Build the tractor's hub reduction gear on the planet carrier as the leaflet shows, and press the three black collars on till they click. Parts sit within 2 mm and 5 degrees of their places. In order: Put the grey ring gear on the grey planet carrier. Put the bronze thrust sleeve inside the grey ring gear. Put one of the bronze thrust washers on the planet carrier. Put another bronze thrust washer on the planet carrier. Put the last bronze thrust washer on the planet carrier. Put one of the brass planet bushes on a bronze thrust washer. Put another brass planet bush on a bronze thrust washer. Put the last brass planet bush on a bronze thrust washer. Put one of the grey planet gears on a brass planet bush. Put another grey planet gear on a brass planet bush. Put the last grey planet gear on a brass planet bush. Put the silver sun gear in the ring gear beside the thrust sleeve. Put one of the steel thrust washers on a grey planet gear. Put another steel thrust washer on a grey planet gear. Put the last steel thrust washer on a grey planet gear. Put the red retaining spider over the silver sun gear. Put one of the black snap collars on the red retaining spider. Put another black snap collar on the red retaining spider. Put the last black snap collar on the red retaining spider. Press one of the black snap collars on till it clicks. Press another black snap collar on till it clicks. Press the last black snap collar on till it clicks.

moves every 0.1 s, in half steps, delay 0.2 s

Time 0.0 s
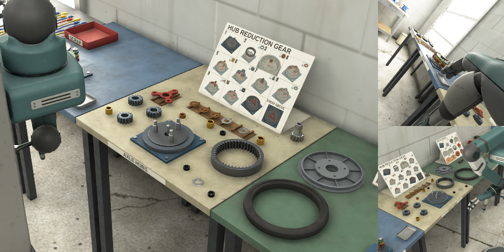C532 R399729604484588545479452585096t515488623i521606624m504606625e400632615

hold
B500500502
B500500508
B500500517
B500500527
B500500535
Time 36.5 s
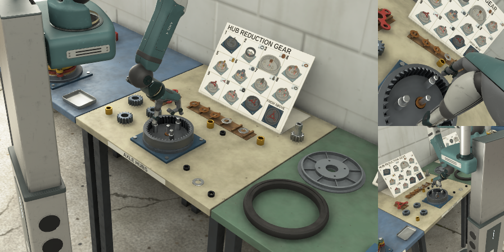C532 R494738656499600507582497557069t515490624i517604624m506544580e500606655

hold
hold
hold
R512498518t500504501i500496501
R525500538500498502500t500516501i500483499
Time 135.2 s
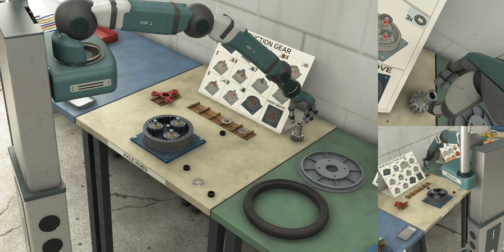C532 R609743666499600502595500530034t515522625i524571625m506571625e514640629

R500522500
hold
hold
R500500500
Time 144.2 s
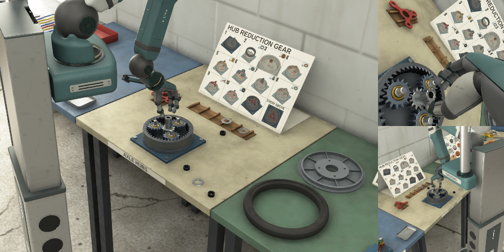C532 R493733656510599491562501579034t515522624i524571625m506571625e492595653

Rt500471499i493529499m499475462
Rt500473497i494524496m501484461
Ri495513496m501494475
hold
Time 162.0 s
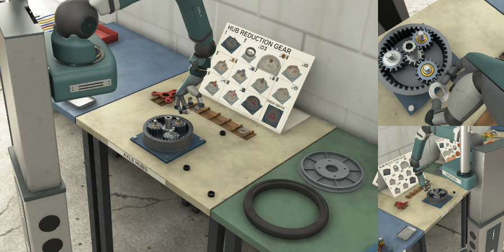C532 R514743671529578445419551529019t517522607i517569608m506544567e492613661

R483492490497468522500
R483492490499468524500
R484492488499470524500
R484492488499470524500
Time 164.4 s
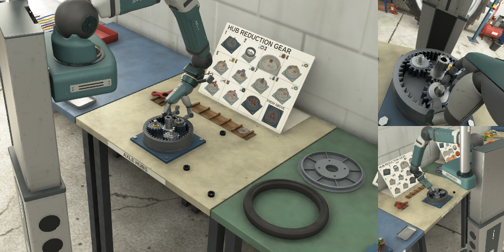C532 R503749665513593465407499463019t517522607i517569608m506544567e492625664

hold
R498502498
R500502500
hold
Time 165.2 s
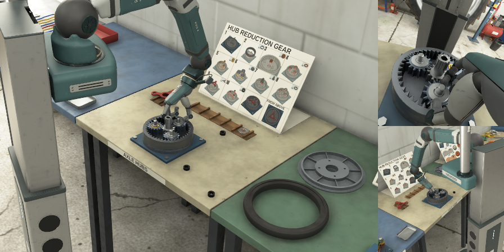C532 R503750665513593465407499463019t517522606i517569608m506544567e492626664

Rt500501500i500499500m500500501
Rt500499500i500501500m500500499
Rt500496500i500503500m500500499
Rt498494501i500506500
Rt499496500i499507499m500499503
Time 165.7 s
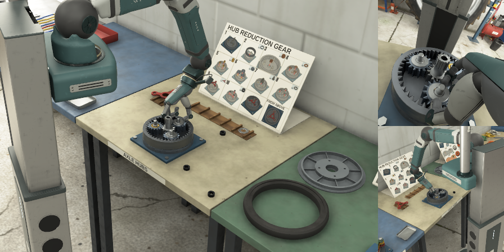C532 R503750665513593465407499463020t517522607i517570608m506544567e492626664

Rm500499505
Rm500500506
hold
Rm500500503
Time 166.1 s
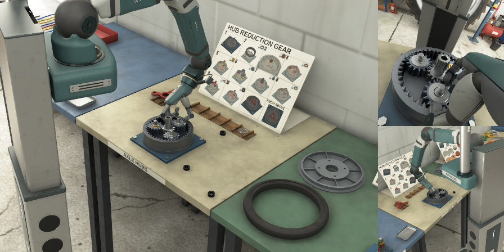C532 R503750665513593465407499463027t516517607i516577607m506543570e492626664

hold
hold
R502470500500502498500
R504442501501504494500
R512436502500512488500
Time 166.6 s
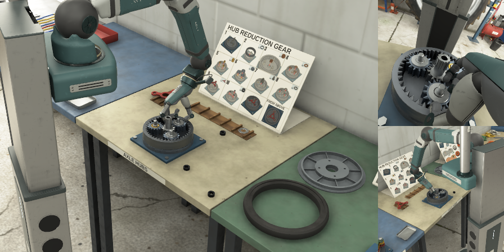C532 R503750664513593465407499463028t516517607i516577607m506543574e492626664

R518452502499520482500
R522472505499526476500
R523490507499528476500
R523502507499530476500
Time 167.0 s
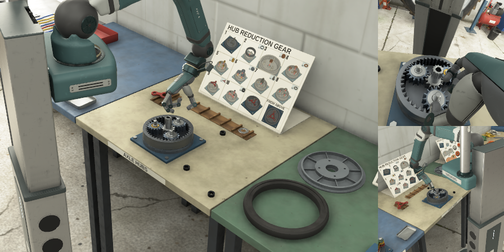C532 R506738665519591464404509473028t516517607i516577607m506543574e491614662

R523508507499530476500
R523510507501530476500
R525510506501532476500
R525510506501532476500
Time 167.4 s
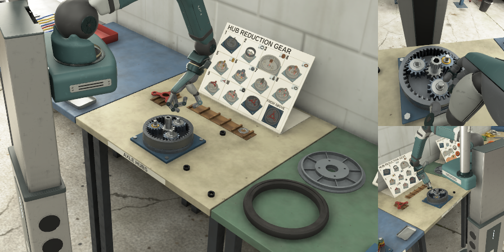C532 R511738666527587458404526493028t516517607i516577607m506543574e492611660

R525510506503532478500
R525510508503532478500
R525510508503534478500
R525510506503534480500
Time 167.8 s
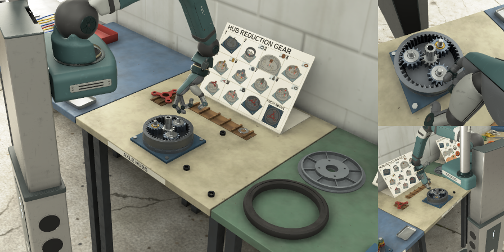C532 R515740667530583453409540512028t516517607i516577607m506543574e494611659

R525510506505534480500
R527510506505534480500
R525510506507534481500
R525510506507534481500
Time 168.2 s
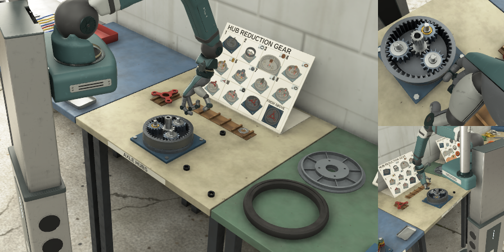C532 R521742668530579447424553537028t516517607i516577607m506543574e495611657

R525508506506534483500
R527508506506536483500
R527508506508536483500
R527510506508536485500
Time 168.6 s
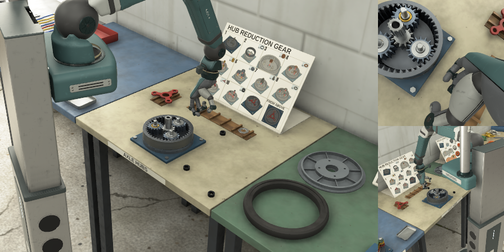C532 R526744670526578443443560556028t516517607i516577607m506543574e497611655

R528510504508534485500
R526510504510534485500
R526508504510536485500
R525506506510536487500
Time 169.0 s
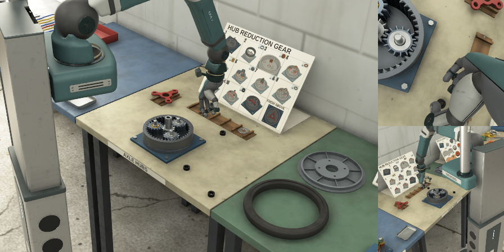C532 R532746671520579441466561571028t516517607i516577607m506543574e499612653

R527508506512536488500
R528508504512536488500
R526508504512536488500
R526508504514536488500
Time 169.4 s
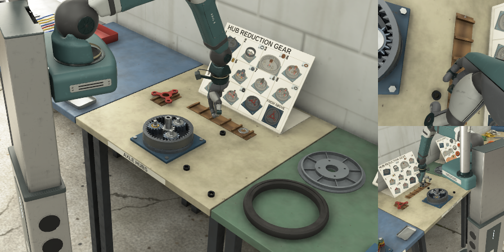C532 R537748672512581443492558581028t516517607i516577607m506543574e501613651

R526508504514536488500
R528508504514534488500
R528508504516534490500
R528508504516536490500
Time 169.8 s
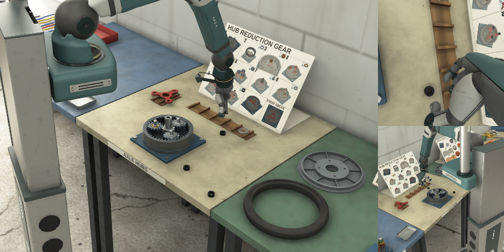C532 R542750673505586449518550585028t516517607i516577607m506543574e502613649

R526508502518536490500
R526508502518534490500
R524508501518534490500
R526508504519534491500
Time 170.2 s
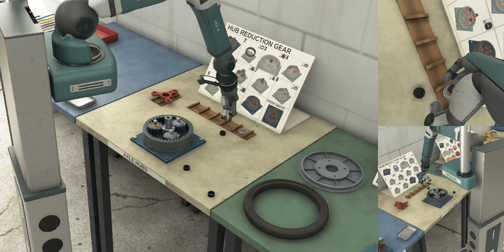C532 R547752674499590457539540583028t516517607i516577607m506543574e504615647

R526508502519534491500
R526508502519532493500
R524510501521532493500
R524510501521532493500
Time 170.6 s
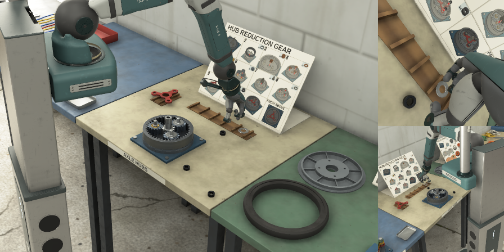C532 R553754675496596472563524574028t516517607i516577607m506543574e506617645

R526510500523532493500
R526508502523532493500
R524510501523530493500
R520516501521526495500
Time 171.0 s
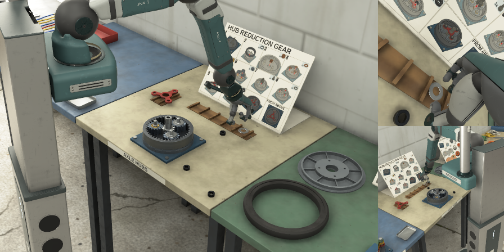C532 R558756676496599488580511560028t516517607i516577607m506543574e507620644

R518520501517520496500
R510516499510512497500
hold
hold
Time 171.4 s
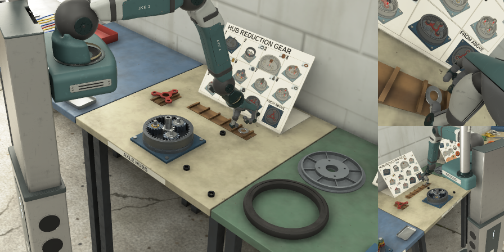C532 R562759677498600502589501546028t516517607i516577607m506543574e509625642

hold
R500512498
R499524496
R499526496
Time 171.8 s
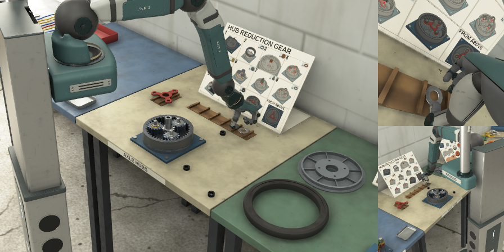C532 R562759676499600502589500545028t516517607i516577607m506543574e509626642

R500520498
R500510500
hold
hold
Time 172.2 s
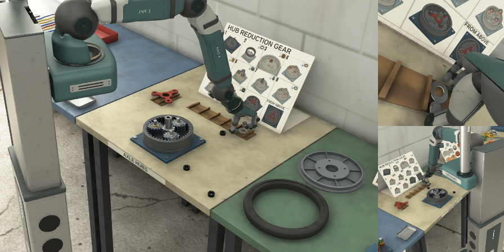C532 R562764676499600502589500545028t516517606i516577607m506543574e509630642

hold
Rt501505500i500495500
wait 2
Ri501495500
hold
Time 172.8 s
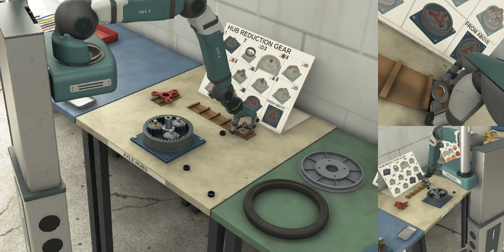C532 R562764676499600502589500545023t516520606i516574607m506543574e509630642

Ri500495500
Rt500496500i500498501
Rt500499500i500499500m500500499
Rt500502499i500498499m500500497
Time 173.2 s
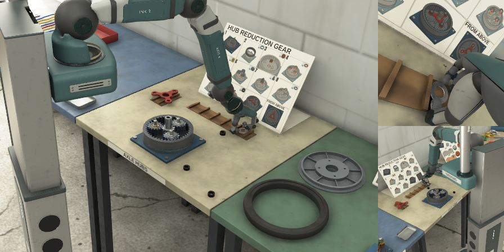C532 R562764676499600502589500545019t517522607i517570607m506543574e509630642

Rt500505499i500496499
Rm500500497
Rm500500497
R502498500t500503499i501496499m500500497
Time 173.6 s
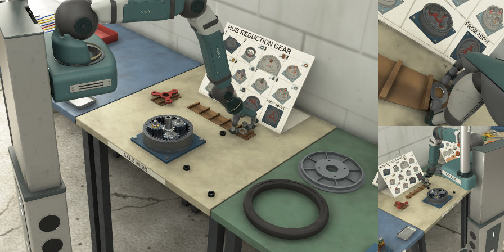C532 R562764676499600502589500545019t517521607i517569607m506543572e509630642

R502490500m500500497
R498476498m500500497
R492458497
R475444494m500500497
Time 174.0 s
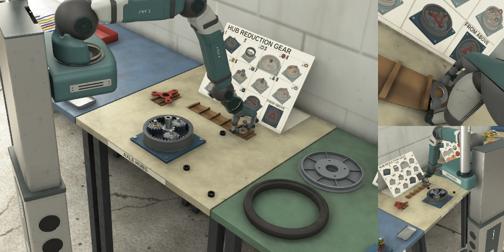C532 R562764676499600502589500545019t517522607i517569608m506543569e509630642

R451434489500498500500
R424434483500496500500
R406446479502496502500
R394460477502496502500
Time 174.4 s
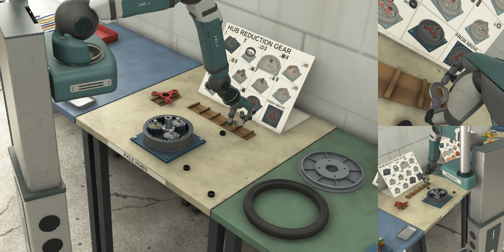C532 R559755675499600503589500545019t517522607i517569608m507543566e508618642

R390470477502494502500
R390476477502494502500
R388478478502492502500
R388478478502492502500
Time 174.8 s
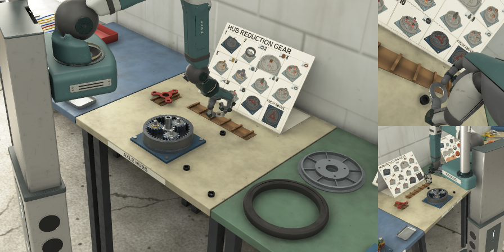C532 R537744670498600504587500549019t517522607i517569608m507543565e503604644

R388478476502490502500
R390478477502490502500
R390478479502488502500
R390484479502486502500
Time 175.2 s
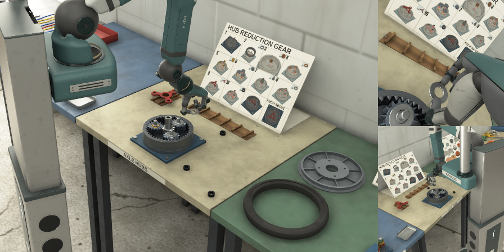C532 R517739666498600505585499553019t517522607i517569608m507543565e498599648

R392498479502484502500
R408518481502486502500
R439540489500490502500
R468542496500494502500
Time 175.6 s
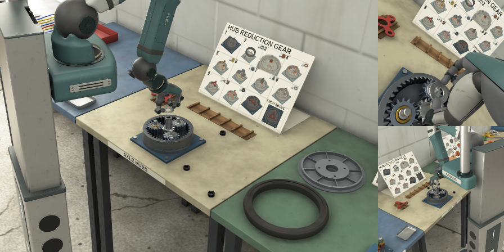C532 R492736660496600506579499561019t517522607i517569608m507543565e492599655

R488526500
hold
hold
hold
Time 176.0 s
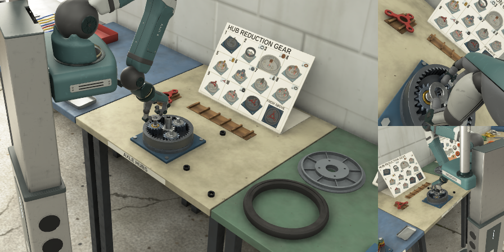C532 R483743659495600506576500565019t517522607i517569608m507543565e491610661

R500512500
R498524502
R498530502
R498526500
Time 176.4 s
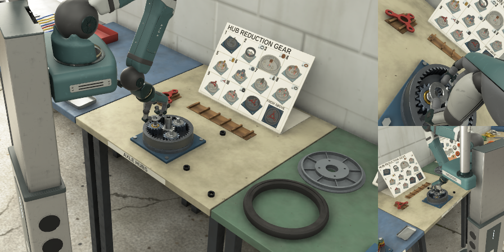C532 R483743659495600506576500565019t517522607i517569608m507543565e491611661

R500518500
R502510500
hold
R502502500
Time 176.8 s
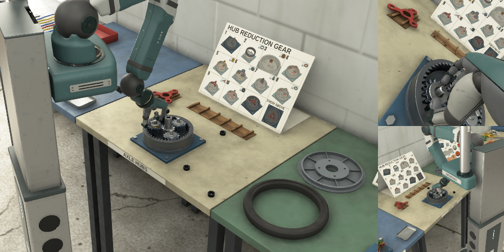C532 R483749659495600506576500565019t517522607i517569608m507543565e492617662

R502502500
R502502502
R500502500
R500502500
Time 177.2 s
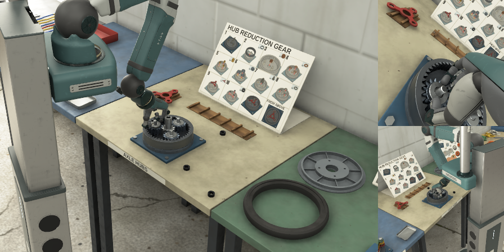C532 R483749659495600506576500565019t517522607i517569608m507543565e492617662

hold
hold
hold
Rt499501499i500497499m500501500
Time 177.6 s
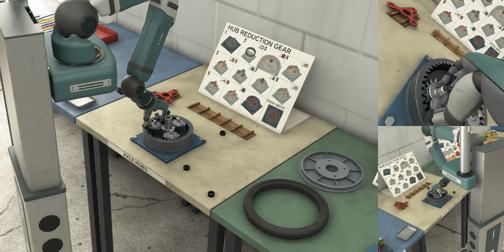C532 R483750660495600506576500565019t517522607i517569608m507543565e492618662

Rt500499500i500499500m500499500
Rt500498500i500502500m500499500
Rt500495500i500505500m500499500
Rt499495500i499508500m500500502
Rm500500506
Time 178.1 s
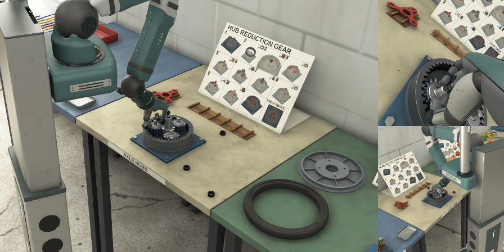C532 R483750660495600506576500565020t517521607i517570608m507543565e492618662

Rm500500506
Rm500501506
R500492500i500500499m500501504
R500476500m500501503
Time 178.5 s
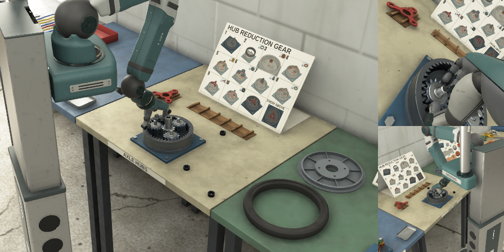C532 R483750660495600506576500565028t516517607i516577608m507543570e492617662

R500456500
R500438500
R500432500
R498438500
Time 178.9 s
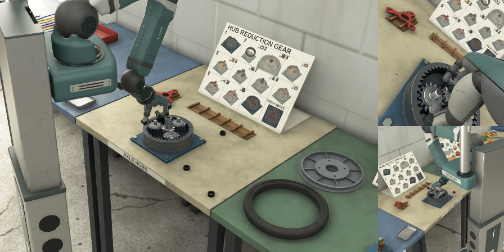C532 R483744660495600506576500565028t516517607i516577607m507544574e492613661

R498458500
R500482500
hold
hold
